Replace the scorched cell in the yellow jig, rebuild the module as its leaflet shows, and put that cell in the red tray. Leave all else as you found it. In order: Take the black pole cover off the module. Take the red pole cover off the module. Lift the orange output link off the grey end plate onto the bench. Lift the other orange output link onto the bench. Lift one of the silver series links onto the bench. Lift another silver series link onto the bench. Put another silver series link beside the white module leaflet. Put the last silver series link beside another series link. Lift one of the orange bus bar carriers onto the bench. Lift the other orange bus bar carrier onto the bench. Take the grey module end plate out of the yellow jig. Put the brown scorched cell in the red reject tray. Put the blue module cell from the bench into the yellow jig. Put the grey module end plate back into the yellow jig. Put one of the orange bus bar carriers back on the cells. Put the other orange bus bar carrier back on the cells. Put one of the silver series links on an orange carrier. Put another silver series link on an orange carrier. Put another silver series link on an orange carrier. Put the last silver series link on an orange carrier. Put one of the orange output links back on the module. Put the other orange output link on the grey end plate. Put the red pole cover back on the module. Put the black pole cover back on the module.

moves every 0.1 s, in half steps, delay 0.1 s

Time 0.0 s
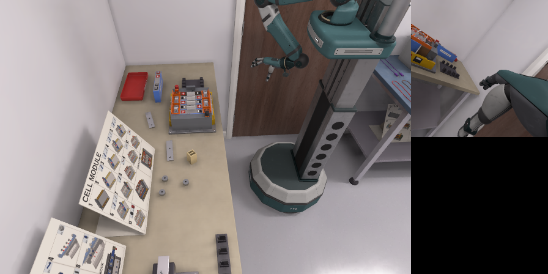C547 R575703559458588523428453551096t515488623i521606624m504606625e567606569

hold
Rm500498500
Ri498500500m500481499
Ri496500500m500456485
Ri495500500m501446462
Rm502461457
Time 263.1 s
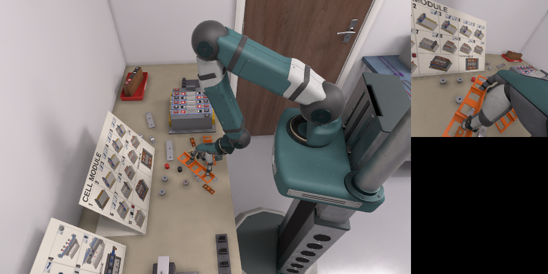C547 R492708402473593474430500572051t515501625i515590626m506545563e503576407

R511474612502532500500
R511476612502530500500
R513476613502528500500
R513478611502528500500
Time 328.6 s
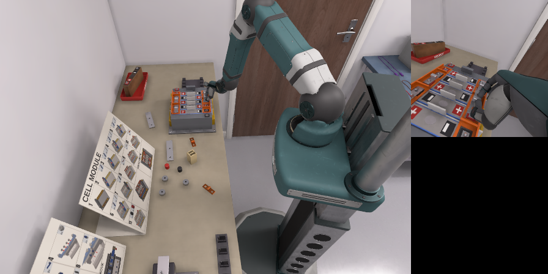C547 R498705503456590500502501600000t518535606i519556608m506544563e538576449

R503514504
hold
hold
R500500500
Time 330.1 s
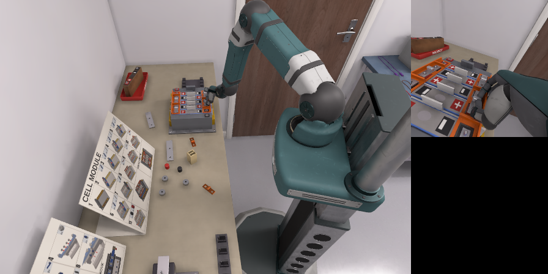C547 R498711504456590500502501600000t518535606i519556608m506544563e538582451

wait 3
Rt500502499i500498499
Rt500501500i500499500
Rt500498500i500502500
Rt500496500i500504500
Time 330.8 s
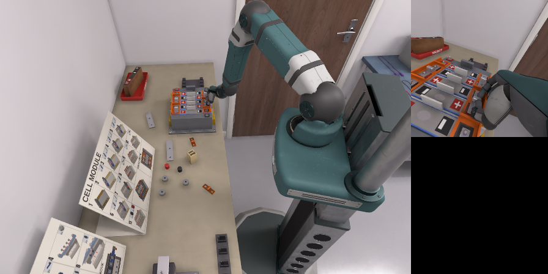C547 R498711504456590500502500600001t518535606i518557608m506544563e538582451

hold
hold
R502496500
R508486499
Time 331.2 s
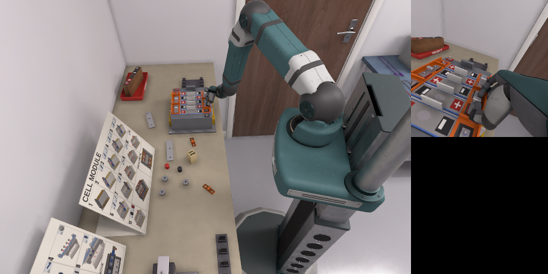C547 R498711504456590500502500600006t518531606i518560608m506544563e538582451

R514478500500502500500t500501500i499501500m500500502
R518476499500504500500m500500506
R518478499t500501501
R512484498500502500500m500500506
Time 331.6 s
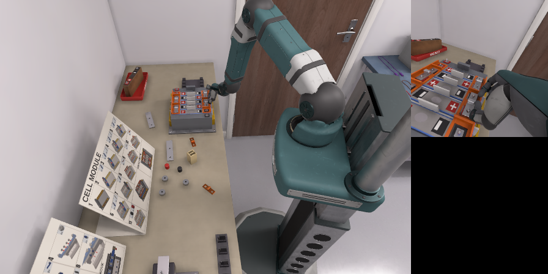C547 R501707504456590501503500600006t518532606i518561608m506544567e539578451

R506490499m500499505
hold
Rm500500502
Rm500500502
hold
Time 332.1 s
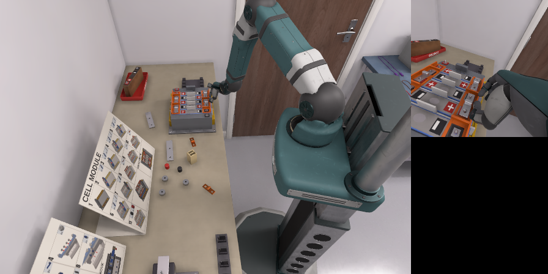C547 R502705504456590502504500600005t518532607i518561608m506543573e541576450

hold
R502490484500498500500t500499500i500501500
R500482462500496500500
R500484431500494500500
R500494407500492502500
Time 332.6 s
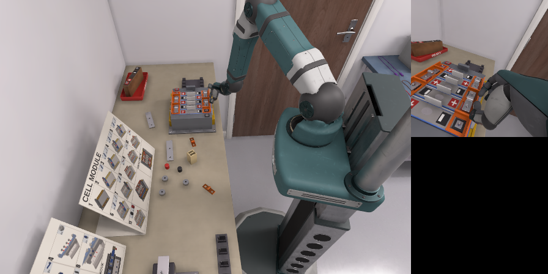C547 R503703498456590501502500600006t518532607i518562608m506543574e540573449

R499500397500490502500
R498502393500488500500
R498508393500486500500
R498514391498486500500
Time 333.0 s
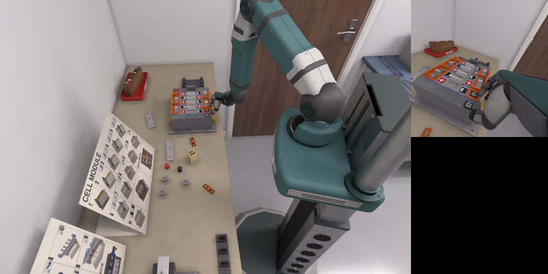C547 R504703477455589498494500600007t518531607i518562608m506543574e536569444

R496524393498484500500
R497530395500484502500
R497534395500482502500
R497536397498482502500
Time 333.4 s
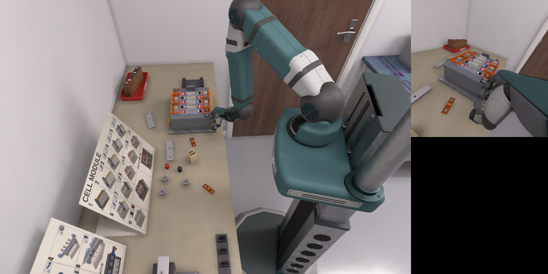C547 R504708454455589493483500599007t518531607i518562608m506543574e528574441

R497538397498480500500
R497538397498478500500
R497538397498476502500
R497538397500474502500
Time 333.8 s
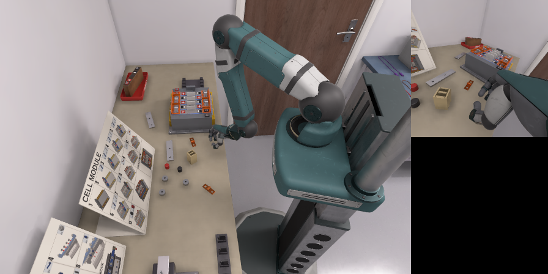C547 R504717430457589485466500594007t518531607i518562608m506543574e513590433

R499538397500472502500
R497536399498472500500
R498536403498470500500
R498534407498470502500
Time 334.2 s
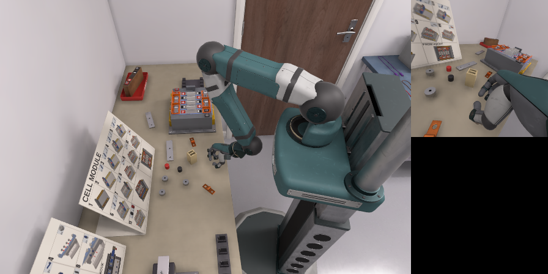C547 R504724411460589477450500586007t518531607i518562608m506543574e504601424

R499526425498476502500
R498518446498482500500
R498514462498486500500
R500512474500490500500
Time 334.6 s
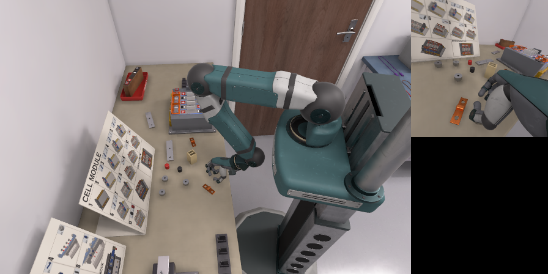C547 R504729397464588470436500577007t518531607i518562608m506543574e497611410

R500510486
R499508494
R500506498
hold
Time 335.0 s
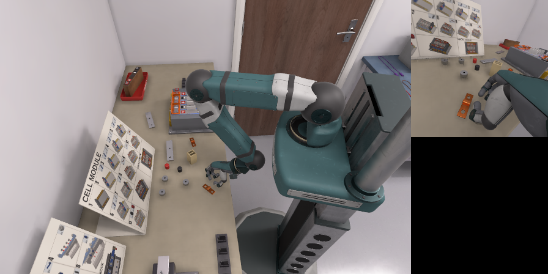C547 R504731394465588469434500575007t518531607i518562608m506543574e496613406

R498500500500500500500
hold
hold
hold
R491508491500496500500
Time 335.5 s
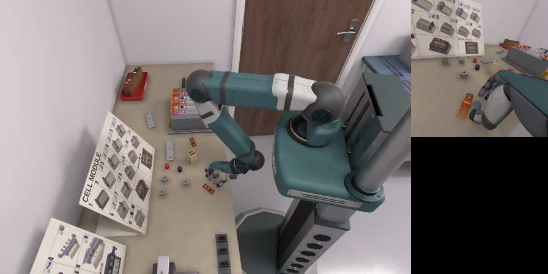C547 R504731394465588469434500575007t518531607i518562608m506543574e495614406

R483514482500492500500
R483520482500492500500
R488520488500494500500
R495516495
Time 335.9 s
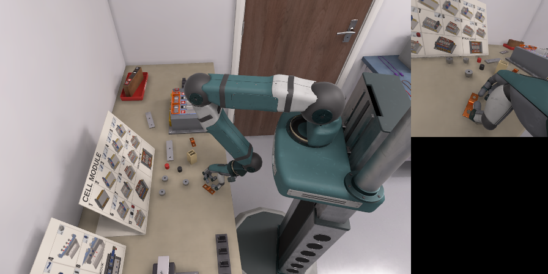C547 R502734392466588468431500572007t518531607i518562608m506543574e495615402

R500512500
R500508500
hold
hold
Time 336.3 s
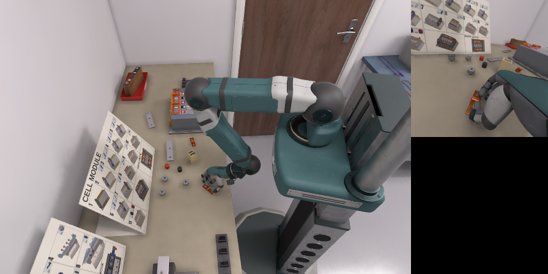C547 R501737391467588467430500571007t518531607i518562608m506543574e494617401

hold
Rt500505500i501494500
hold
Ri501494500
Rt500501500
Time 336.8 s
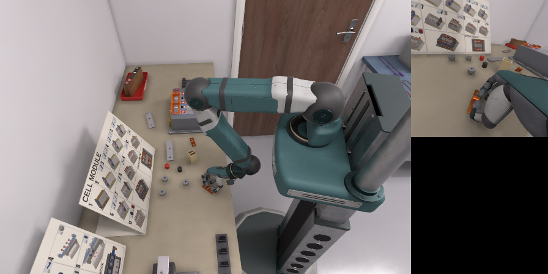C547 R501737391467588467430500571001t518535607i519558608m506543574e494617401

Rt500499498i500498498
Rt500501498i500496497m500500497
Rt501503497
Rt501505498i501496498m500500497
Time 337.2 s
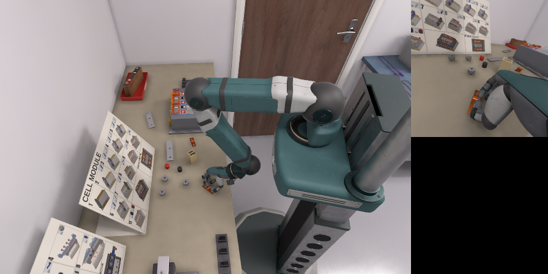C547 R501737391467588467430500571000t517534606i519556607m506543572e494617401

Ri501495498m500500497
Rm500500497
Rm500500497
Rt500505498m500500497
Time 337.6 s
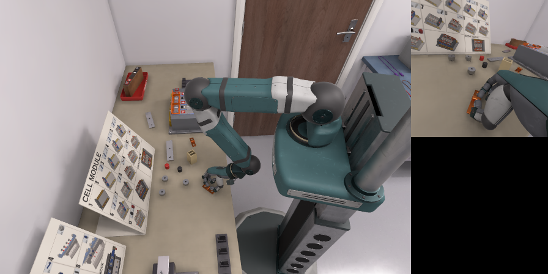C547 R501737391467588467430500571000t518535606i519556608m506543568e494617401

hold
Rm500500497
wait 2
R500496500m500501498
R500488500
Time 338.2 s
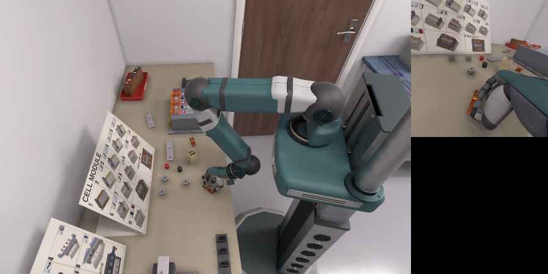C547 R501737391467588467430500571000t518535606i519556608m506543564e494617401

R500480500
R500472500
R500470500
R500472500
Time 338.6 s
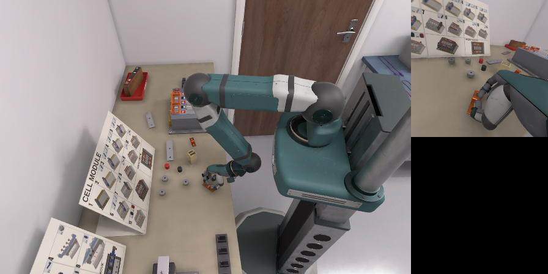C547 R501731391467588467430500571000t518535606i519556608m506544563e494612401

R500478500
R500486500
R500492500
hold
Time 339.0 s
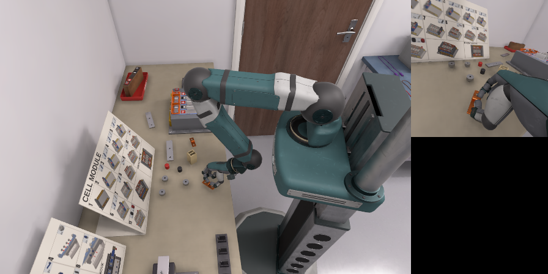C547 R501728391467588467430500571000t518535606i519556608m506544563e494609401

hold
hold
R500494516500506500500
R500486538500514500500
R501478561498524500500
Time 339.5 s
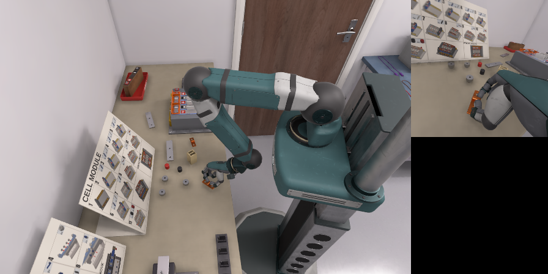C547 R501727392466588468431500572000t518535606i519556608m506544563e495608402

R502474579498530502500
R501470591500532502500
R502468597500532502500
R501466599498532502500
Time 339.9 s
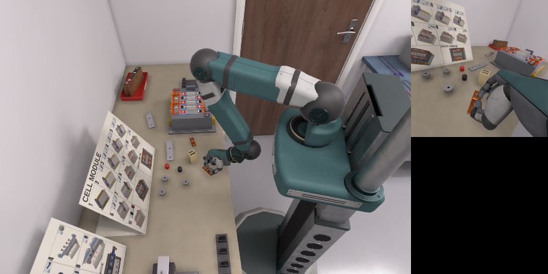C547 R500722407459588474446500584000t517535606i519556608m506544563e500600417

R501466599498530502500
R503466599500528502500
R503466599500526502500
R503466599500526502500
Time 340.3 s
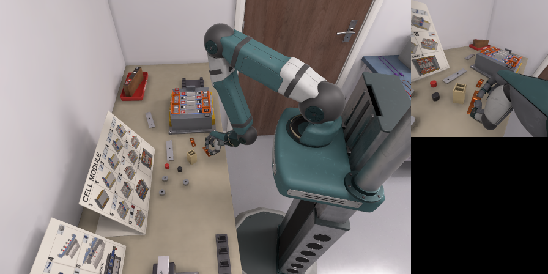C547 R500715428453587483466500594000t517535606i519556608m506544563e511589431

R503468601500524502500
R503468599500522502500
R503466599500520502500
R503470599500520502500
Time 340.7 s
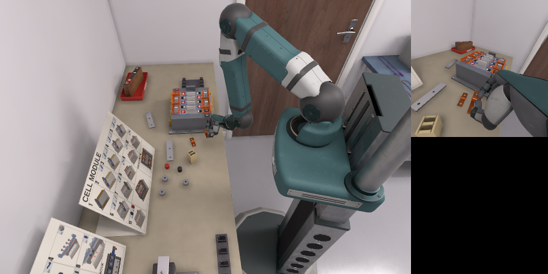C547 R499708449449586491484500599000t517535606i519556608m506544563e522578438

R503474601500518502500
R503482601500518502500
R502490597500516502500
R502498583500512502500
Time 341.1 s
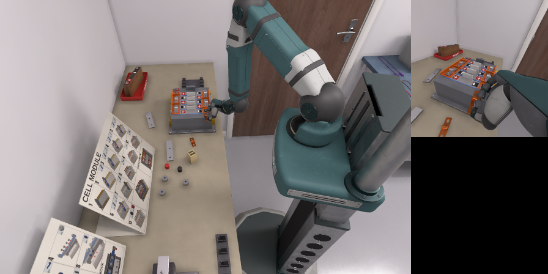C547 R499702470447585498497501600000t517535606i519556608m506544563e531571442

R503502562500510502500
R504510540
R505516521
R503516510500502500500
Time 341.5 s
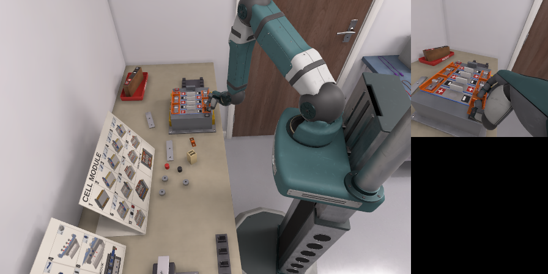C547 R499703484446584502504501600000t517535606i519556608m506544563e535573445

R503514504
hold
hold
hold
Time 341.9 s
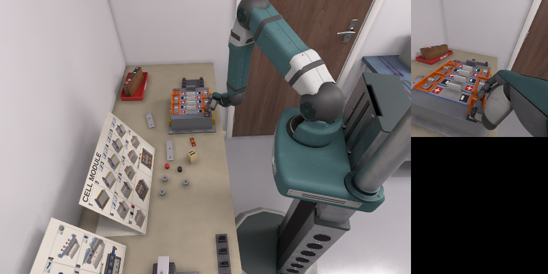C547 R499706485446584502505501600000t517535606i519556608m506544563e535576447

hold
hold
R500510500502498500500
R500518500502498498500
R500522500
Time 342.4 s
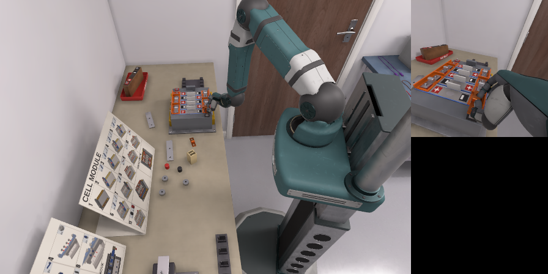C547 R499707485446584502505500600000t517535606i519556608m506544563e535577447

R500518500
R500514500
R500510500
R500506500
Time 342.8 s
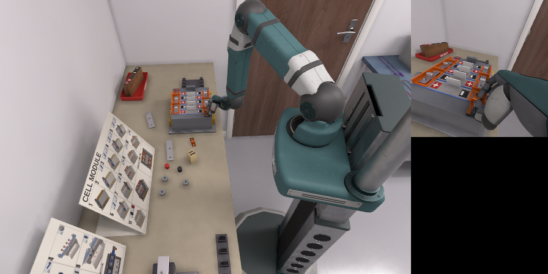C547 R499711485447585502504500600000t517535606i519556608m506544563e534580448

Rt501504499m500501500
hold
hold
hold
Rt501502500i501497499
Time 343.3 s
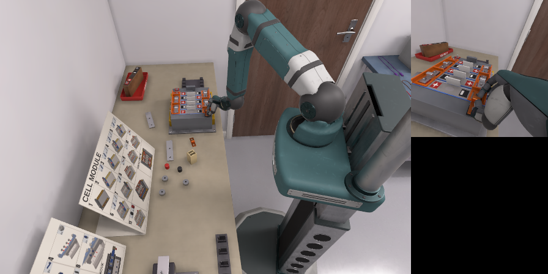C547 R499711485446584502504500600000t517535606i519556608m506545563e534581448

Rt500499500i500499500
Rt500497501i499502500
Rt500495501i499504500
Ri500503499
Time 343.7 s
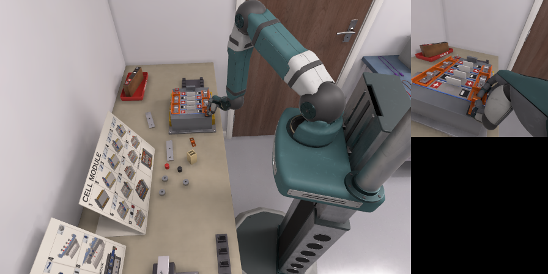C547 R499711485446584502504500600001t517535605i518557609m506545563e534581448

Rt501496501
R504498501t501496502
R510490501500502500500t501495502
R516480500t501496502
